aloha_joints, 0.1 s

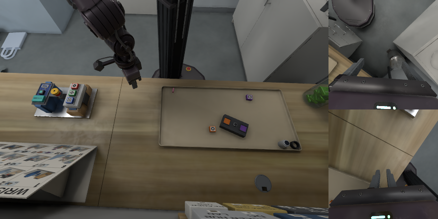R joints 56 118 -107 130 -43 -14 11, 156 -437 845, 0 0 -100, -99 15 0, 18. L joints -30 116 11 108 -63 15 121, 410 422 975, 0 0 -100, 0 100 0, 110. Torso joints 768. Base. Camera 512 -552 1353, -33 26 -91, 61 79 0
[-0.521, 2.022, 0.200, 1.890, -1.104, 0.259, 2.116, 1.00, 0.985, 2.066, -1.862, 2.267, -0.746, -0.253, 0.198, 0.16, 0.768, 0.000, 0.000, 0.000]

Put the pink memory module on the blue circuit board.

[-0.520, 2.022, 0.200, 1.891, -1.104, 0.258, 2.116, 1.00, 0.968, 1.994, -1.838, 2.290, -0.758, -0.301, 0.116, 0.16, 0.768, 0.000, 0.000, 0.000]
